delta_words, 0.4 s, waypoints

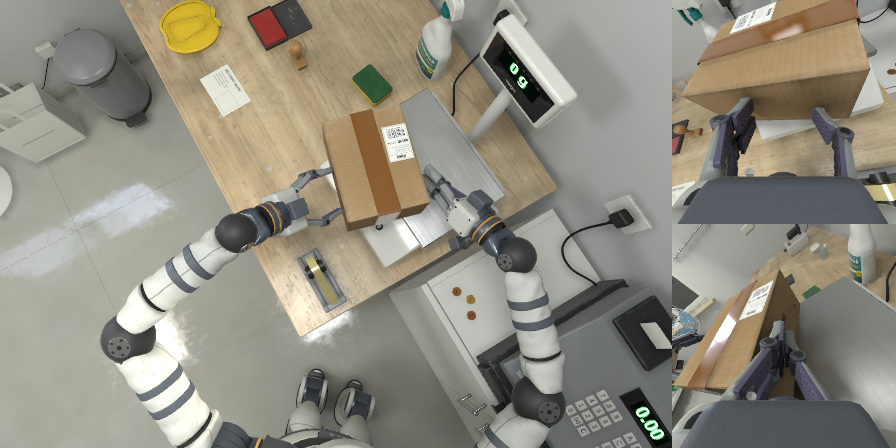R 192 843 259, -55 36 75, 79 53 32, 0. L -16 861 229, 68 57 46, 34 31 -89, 76. Camera 1049, 0 98 19, 100 0 0

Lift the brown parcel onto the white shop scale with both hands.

R right 85 down 4 away 9 tipaway 4 cw 4 tipleft 3 L right 94 down 3 away 25 cw 5 close 2
